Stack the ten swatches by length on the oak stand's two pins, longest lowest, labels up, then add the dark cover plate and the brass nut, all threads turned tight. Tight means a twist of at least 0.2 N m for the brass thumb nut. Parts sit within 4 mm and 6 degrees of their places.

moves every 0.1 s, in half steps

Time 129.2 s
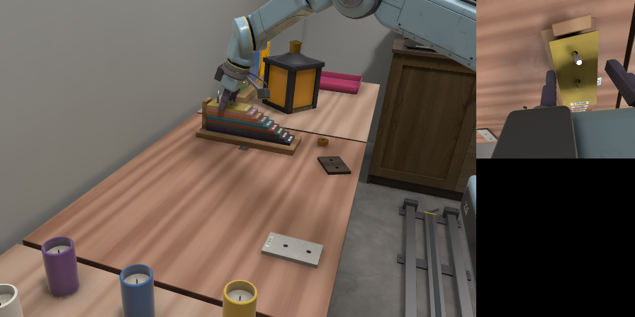C526 R489591517471595511533499594068e551510454

R501468494500504500500
R506458479500518500500
R517464450500542498500
R525478428500560498500
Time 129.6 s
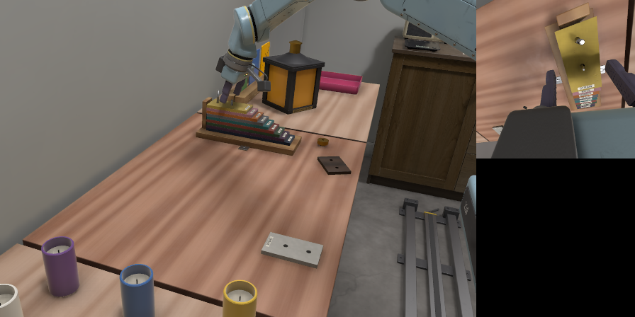C526 R491584511473595515547499588068e549500447

R530494421500568500500
R533506423500570500500
R533510423500568498500
R532510421500568498500
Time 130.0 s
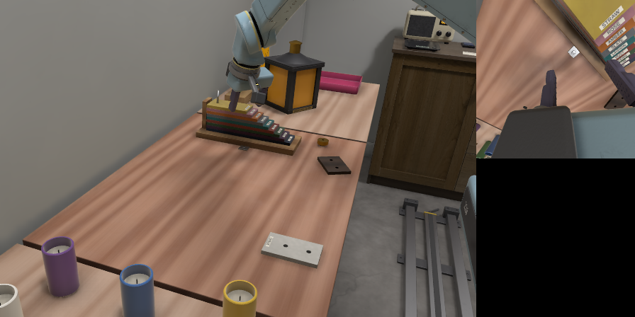C526 R497584497482595525581500558068e542489425

R530508421500568498500
R532510419500570498500e458516384
R532510419500570498500
R532510419500568498500
